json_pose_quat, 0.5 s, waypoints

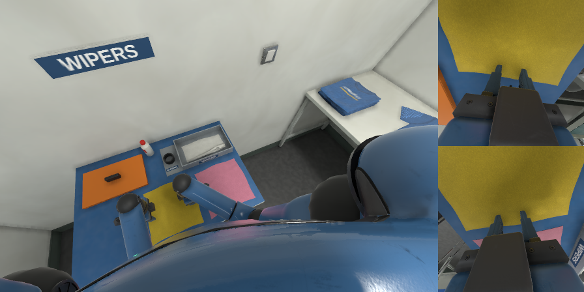R 332 62 25, 0 0 -100, 99 11 0, 40. L 310 260 25, 0 0 -100, -99 -11 0, 40. Base. Head -16 58. Camera 96 -18 853, 51 -14 -85, -27 -96 0
{"right": {"position": [0.332, 0.062, 0.025], "rotation": [0.001, -0.666, -0.746, 0.001], "gripper": 0.040}, "left": {"position": [0.310, 0.260, 0.025], "rotation": [0.001, -0.745, 0.667, 0.000], "gripper": 0.040}, "base": [0.000, 0.000, 0.000], "head": [-0.276, 1.014]}

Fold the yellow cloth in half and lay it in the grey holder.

{"right": {"position": [0.333, 0.061, 0.010], "rotation": [0.002, -0.666, -0.746, 0.001], "gripper": 0.030}, "left": {"position": [0.311, 0.260, 0.010], "gripper": 0.030}, "head": [-0.274, 1.012]}
